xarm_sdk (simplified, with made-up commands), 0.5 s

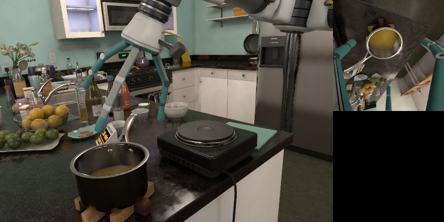R 560 178 234, 32 32 -89, 16 91 38, 175, tips 0 -109 192, 95 54 192, -94 55 192. Base. Camera 100 392 371, 76 -58 -28, -62 -79 -5
arm.set_servo_cartesian([560.3, 177.9, 234.4, 156.9, 13.8, 164.4])
arm.set_gripper_position(850)
arm.move_thumb(0.0, -108.7, 191.6)
arm.move_index(94.6, 54.3, 191.6)
arm.move_middle(-94.3, 54.8, 191.8)
base.move(0.0, 0.0, 0.0)

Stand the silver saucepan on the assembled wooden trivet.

arm.set_servo_cartesian([553.0, 174.6, 253.2, 151.7, 18.2, 163.4])
arm.move_index(94.9, 54.7, 191.1)
arm.move_middle(-94.4, 54.7, 191.8)
base.move(0.0, 0.1, 0.0)
